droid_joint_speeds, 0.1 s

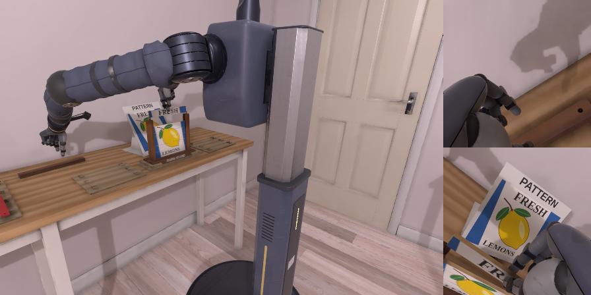R joints 85 21 -86 117 50 -101 94, 483 -18 246, 0 -4 -100, 100 -8 0, 0, tips 16 36 124, 17 54 126, 6 44 71, -10 41 63, -21 40 56. L joints 73 38 -97 52 63 -27 37, 748 352 75, 15 1 -99, -99 -4 -15, 23, tips 15 -21 125, 15 -73 126, 6 -44 75, -10 -41 66, -22 -39 60. Torso joints 747. Base. Camera -405 652 435, 61 -72 -33, -76 -65 2

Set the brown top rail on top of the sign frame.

[0.00, 0.01, 0.00, -0.01, 0.00, 0.01, -0.01, 1.00, 0.000, 0.000, 0.000, 0.000, 0.000, 0.000, 0.000, 0.000, 0.000, 0.000, 0.000, 0.000, 0.000, 0.000, 0.000, -0.04, -0.07, 0.02, -0.19, 0.19, 0.07, -0.23, 0.77, 0.000, 0.000, 0.000, 0.000, 0.000, 0.000, 0.000, 0.000, 0.000, 0.000, 0.000, 0.000, 0.000, 0.000, 0.000, 0.000, 0.000, 0.000, 0.00]
